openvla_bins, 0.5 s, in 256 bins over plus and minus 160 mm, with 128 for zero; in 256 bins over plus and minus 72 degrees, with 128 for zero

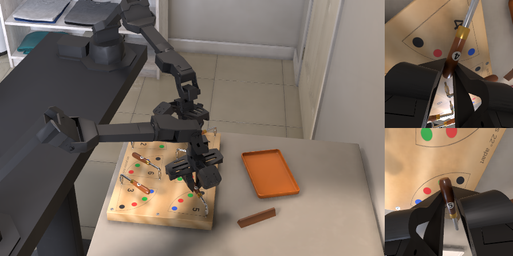R 7 163 1430, 3 77 64, 90 -29 32, 12. L -1 32 1600, 10 91 41, 61 27 -74, 12. Camera 1034, 3 -79 -61

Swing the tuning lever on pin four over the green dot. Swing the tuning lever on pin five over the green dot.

117 131 123 126 112 119 33 145 139 115 115 106 112 35
